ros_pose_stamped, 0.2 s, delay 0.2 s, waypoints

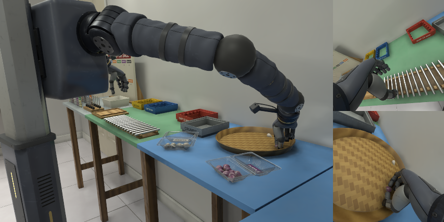R 516 -524 -1, 1 0 -100, 91 42 1, 8, tips 17 30 106, 18 62 107, 6 43 74, -10 40 66, -21 39 60. L 420 220 185, 0 0 -100, -100 0 0, 60, tips 15 -10 124, 21 -84 125, 4 -84 125, -12 -85 122, -27 -87 109. Camera -387 -807 352, 73 65 -22, 66 -75 -5
right_pose: {position: {x: 0.5159, y: -0.5241, z: -0.0007}, orientation: {x: 0.537, y: 0.843, z: 0.001, w: 0.003}}
right_gripper: {position: 0.0079}
right_thumb: {thumb_x: 0.0173, thumb_y: 0.0296, thumb_z: 0.1061}
right_index: {index_x: 0.0179, index_y: 0.0617, index_z: 0.1072}
right_middle: {middle_x: 0.0065, middle_y: 0.0433, middle_z: 0.0740}
right_ring: {ring_x: -0.0096, ring_y: 0.0405, ring_z: 0.0656}
right_little: {little_x: -0.0213, little_y: 0.0391, little_z: 0.0596}
left_pose: {position: {x: 0.4198, y: 0.2201, z: 0.1848}, orientation: {x: 0.708, y: -0.706, z: 0.000, w: 0.001}}
left_gripper: {position: 0.0597}
left_thumb: {thumb_x: 0.0151, thumb_y: -0.0097, thumb_z: 0.1243}
left_index: {index_x: 0.0210, index_y: -0.0844, index_z: 0.1255}
left_middle: {middle_x: 0.0041, middle_y: -0.0843, middle_z: 0.1254}
left_ring: {ring_x: -0.0124, ring_y: -0.0853, ring_z: 0.1217}
left_little: {little_x: -0.0275, little_y: -0.0869, little_z: 0.1088}

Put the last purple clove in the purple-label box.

right_pose: {position: {x: 0.5156, y: -0.5242, z: -0.0018}, orientation: {x: 0.537, y: 0.844, z: 0.001, w: 0.002}}
right_gripper: {position: 0.0039}
right_thumb: {thumb_x: 0.0172, thumb_y: 0.0326, thumb_z: 0.1061}
right_index: {index_x: 0.0179, index_y: 0.0586, index_z: 0.1072}
right_middle: {middle_x: 0.0062, middle_y: 0.0434, middle_z: 0.0726}
right_ring: {ring_x: -0.0096, ring_y: 0.0405, ring_z: 0.0651}
right_little: {little_x: -0.0213, little_y: 0.0391, little_z: 0.0586}
left_pose: {position: {x: 0.4203, y: 0.2189, z: 0.1849}, orientation: {x: 0.708, y: -0.706, z: 0.000, w: 0.001}}
left_thumb: {thumb_x: 0.0152, thumb_y: -0.0094, thumb_z: 0.1243}
left_index: {index_x: 0.0209, index_y: -0.0846, index_z: 0.1255}
left_middle: {middle_x: 0.0041, middle_y: -0.0842, middle_z: 0.1254}
left_ring: {ring_x: -0.0125, ring_y: -0.0851, ring_z: 0.1217}
